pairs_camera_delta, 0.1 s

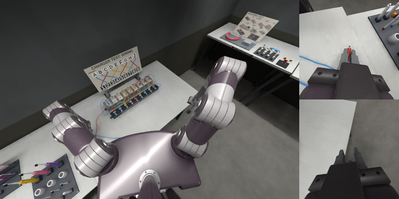R 351 31 835, 22 12 97, 88 40 -25, 32. L -450 406 795, 11 97 22, -99 13 -8, 11. Base. Camera 908, 0 -53 -85

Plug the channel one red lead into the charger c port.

R: position x=+0 y=+0 z=+0 | L: position x=+1 y=-11 z=-16 rotation rx=+0.4 ry=-0.8 rz=+0.5 grip=-11 | base forward=+0 left=+0 turn_left=+0.0
